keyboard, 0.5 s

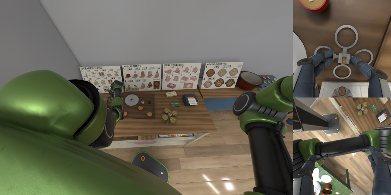R 301 205 17, 0 100 0, 54 0 84, 126, tips 0 -75 146, 12 74 147, -12 74 147. L -335 879 619, 0 100 0, -100 0 2, 46, tips 0 32 146, 12 -31 147, -12 -31 147. Base. Head 33 54. Camera 1706, 0 81 59, 100 0 0

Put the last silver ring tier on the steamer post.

L> d3 r32 x15 thumb 0 -5 -1 index 0 4 0 middle 0 3 -1
